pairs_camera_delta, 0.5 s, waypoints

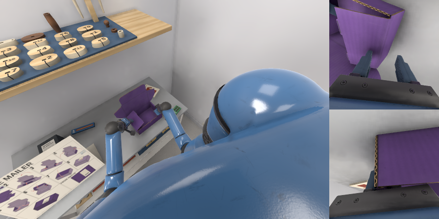R -69 11 949, -34 12 93, -71 62 -34, 15. L -264 108 810, 5 4 100, -64 77 1, 56. Base. Head -34 57. Camera 1675, 0 -54 -84

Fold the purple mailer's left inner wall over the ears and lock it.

R: position x=-1 y=+1 z=+2 rotation rx=+0.4 ry=-0.3 rz=-0.2 grip=-4 | L: position x=+22 y=-20 z=+29 rotation rx=-1.4 ry=-8.1 rz=+2.7 grip=+8 | base forward=+0 left=+0 turn_left=+0.0
